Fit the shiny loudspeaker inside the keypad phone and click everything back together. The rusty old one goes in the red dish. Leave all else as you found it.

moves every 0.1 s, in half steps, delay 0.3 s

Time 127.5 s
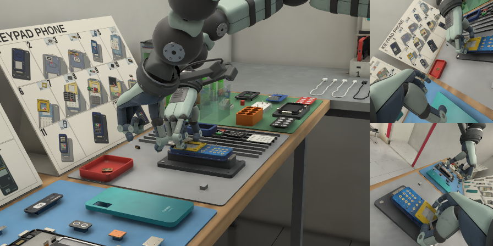C516 R499579487516598491454499411029t512510591i513566591m505537562r492534555e559505541 L479564446499600500570501428040t512497598i513425599m505464562r492466555e523466385

Ri500499500
Ri500498500
hold
Ri500499500
hold
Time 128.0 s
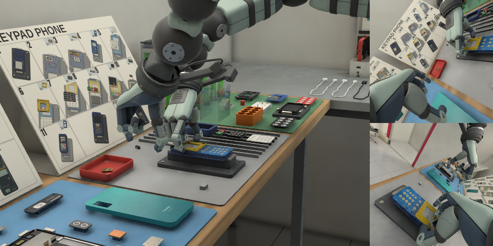C516 R499580487516598491454500411032t513509591i513570592m505537562r492534555e559505541 L479564446499600500570501428040t512497598i513425599m505464562r492466555e523466385

R504492502
R504482502
R503470506t501498502i500502502
R503460515502500501500
R506468540
R511486572501500503500
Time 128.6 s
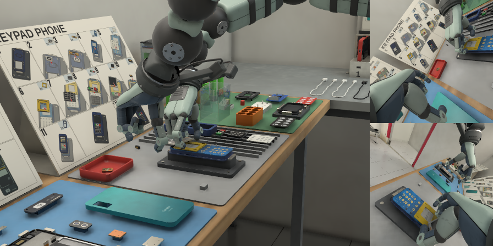C516 R499577487516598491454500411032t513509591i513570592m505537562r492534555e560503542 L479564446499600500570501428040t512497598i513425599m505464562r492466555e523466385

R516500597502498505500t499500500e532502542
R515502606502498505500
R514504603503500504500 L504500509498502499500t500497496i500503496
R513502598503500504500 L510502524500504496500t500495494i500505494
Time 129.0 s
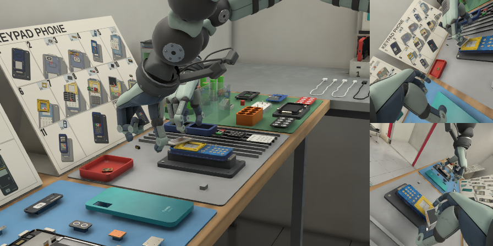C516 R501573501514599493455500411034t514507593i513572594m505537562r492534555e565500548 L479564446499600500570501428040t512497598i513425599m505464562r492466555e523466385

R511502585503498504500 L515504544501508494500
R510502565503498504500 L518506562502514492500t500497498i500501499
R507502538 L523508571500516491500t500497500i500504499m500500499r500500499
R503500515 L525508575501516489500t500500499i500501498m500500501r500501500
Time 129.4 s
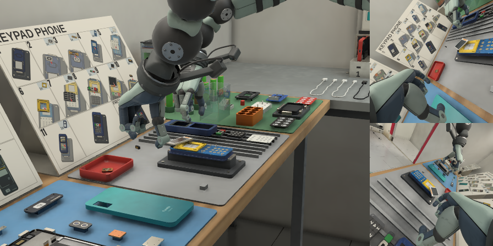C516 R503574522511599494456500410034t513507593i513572594m505537562r492534555e571499554 L480565451502600500567499426033t512492593i513429593m505464562r492466555e521466389

L524508577501516489500t500499499i500501499m499500500
L523508576501516489500t500498499i500501500m500500498r500500498
L523508574503516490500t500500499i500500499m500499500r500499500
R503498499 L523508574503516490500t500499500i500502499
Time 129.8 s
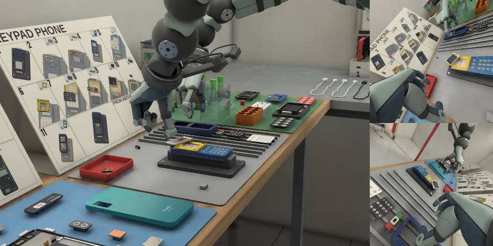C516 R504574527510599495456500410034t513507593i513572594m505537562r492534555e572499555 L485566468509600500558495419031t512491592i513431592m505464562r492467555e517468402

L521510566502514492500t500499500i500502499m500500499r500500499
L518512555500510496500t500501500i500499500m500500501r500500501
L515514544
L513516534
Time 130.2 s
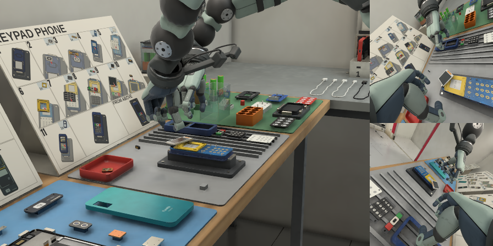C516 R504574527510599495456500410034t513507593i513572594m505537562r492534555e572499555 L489569484516599500548492412029t512489591i513433591m505463562r492466555e514471413

L508514523
hold
L502500501
hold
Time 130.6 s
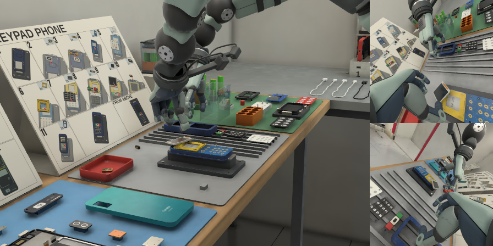C516 R504574527510599495456500410034t513507593i513572594m505537562r492534555e572499555 L491572492517599499546491412031t512490591i513431591m505463563r492466556e514474421

hold
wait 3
L503508499496498495500t500498499i500502500
L503518499493496492500t500498500m500500499r500500499
L503524499491496491500t500500499i500501500m500501500r500501500
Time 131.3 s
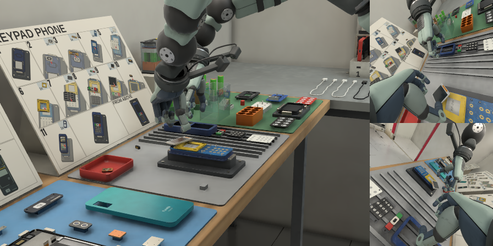C516 R504574527510599495456500410034t513507593i513572594m505537562r492534555e572499555 L491572492517599499546492412031t512491591i513431591m505463563r492466556e513474421

L503522499490496493500t500499500i500501500
L503520499
L501514498
Lm500499500
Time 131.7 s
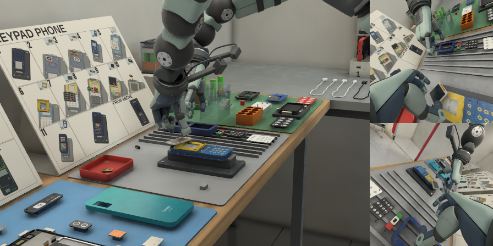C516 R504574527510599495456500410034t513507593i513572594m505537562r492534555e572499555 L492576492522597495548485413029t513489591i513433591m505463562r492466555e513477425

hold
hold
Lt501496500i500503500
Lt502493500i501507500
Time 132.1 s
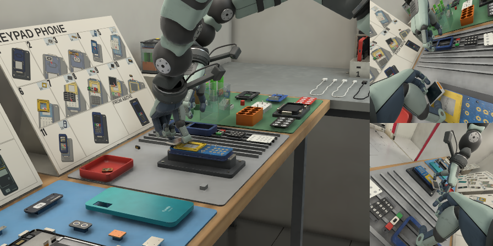C516 R504574527510599495456500410034t513507593i513572594m505537562r492534555e572499555 L492579492523597493548483414028t512488591i513433591m505463562r492467556e512479425

Lt501495500i501505500
Li501505500
Lt499503500i500501500
Lt500501499i500503499m500500498r500499498
Li500502499m500500497r500500498
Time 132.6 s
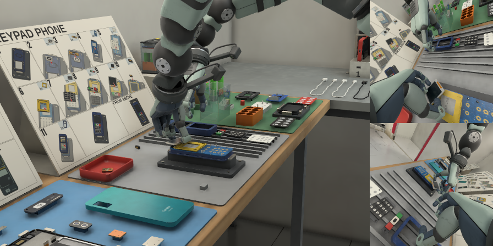C516 R504574527510599495456500410034t513507593i513572594m505537562r492534555e572499555 L492579492523597493548483414020t514483591i514438592m505463563r492467556e512478425

Lt500498499i500503499r500500497
Li500503500m500500497
Lt500498500m500500497r500500498
Lt500498500r500499498
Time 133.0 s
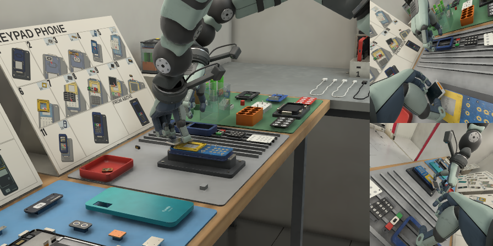C516 R504574527510599495456500410034t513507593i513572594m505537562r492534555e572499555 L492579492523597493548483414021t513485590i514440591m505463560r492466554e512478425

L503498499m500500498
L503492499
L503488499501502498500r500499499
L504486497503506499500
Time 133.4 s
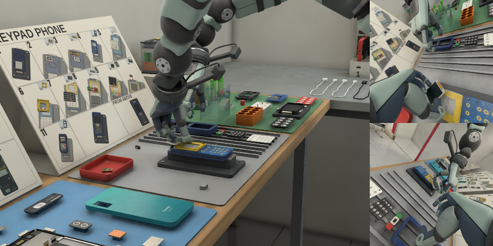C516 R504574527510599495456500410034t513507593i513572594m505537562r492534555e572499555 L492578492523597493548483414020t514484591i514440592m505463557r492466551e512478425

L505490496502512501500
L506494494504522502500
L507496492505530503500
L507498490506532501500
